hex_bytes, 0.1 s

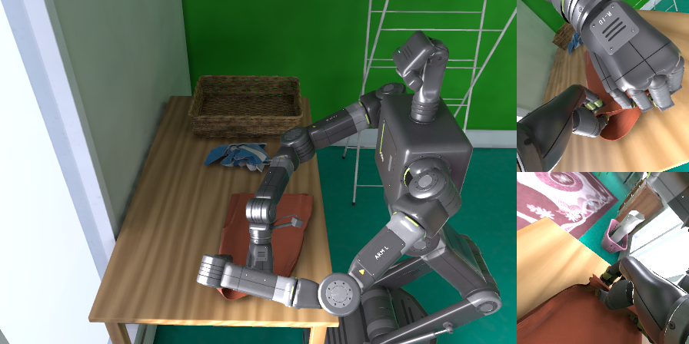R 19 1046 797, 0 100 3, -2 3 -100, 5, tips 16 40 123, 21 59 125, 4 60 125, -12 56 122, -28 57 110. L -92 1046 799, 1 100 3, -2 3 -100, 0, tips 17 -46 120, 21 -61 125, 4 -60 124, -13 -57 122, -28 -58 109. Base. Camera 1080, 0 62 78, 100 0 0

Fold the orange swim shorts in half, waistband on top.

7FD8037A37EE802800FFF8008008008008008008008008008008008008008008007FF8017AA7E57F47F6FFF800800800800800800800800800800800800800800800800800800
